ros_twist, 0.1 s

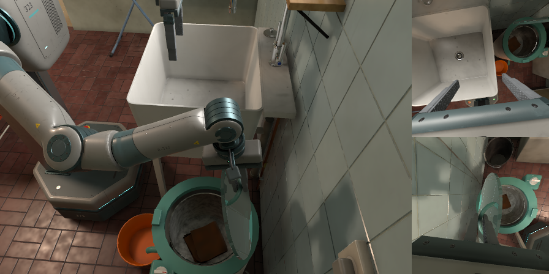R 792 -471 889, 23 0 -97, -97 0 -23, 14. L 575 -76 1054, 0 0 -100, 0 -100 0, 128. Camera 727 -837 1539, -5 63 -78, 100 8 0

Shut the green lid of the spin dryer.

right_twist: {linear: {x: 0.000, y: 0.000, z: 0.000}, angular: {x: 0.00, y: 0.00, z: 0.00}}
right_gripper: {position: 0.000}
left_twist: {linear: {x: 0.000, y: 0.000, z: 0.000}, angular: {x: 0.00, y: 0.00, z: 0.00}}
left_gripper: {position: 0.128}
